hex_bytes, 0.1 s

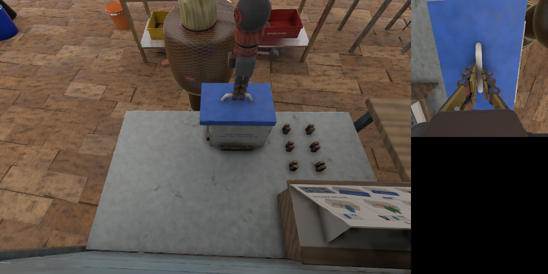R 101 524 465, -1 100 -2, 3 2 100, 11. Base. Camera 821, -3 88 48, 100 4 0

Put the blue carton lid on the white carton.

7B786D808800800800F3D800800800
